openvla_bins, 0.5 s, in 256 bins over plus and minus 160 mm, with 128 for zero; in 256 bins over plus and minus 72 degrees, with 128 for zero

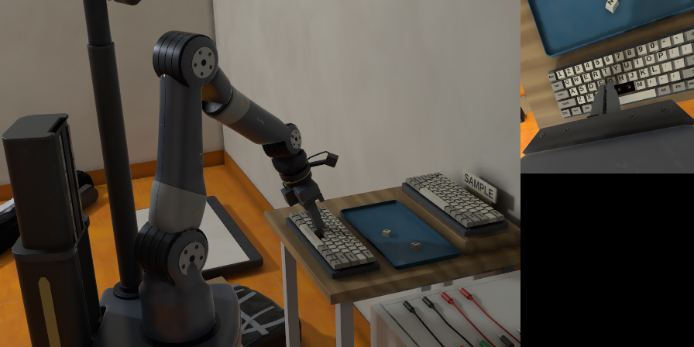R 131 111 1784, 38 81 44, 31 34 -89, 3. Camera 816, -6 -93 -37

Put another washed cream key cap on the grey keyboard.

174 114 107 127 120 125 48
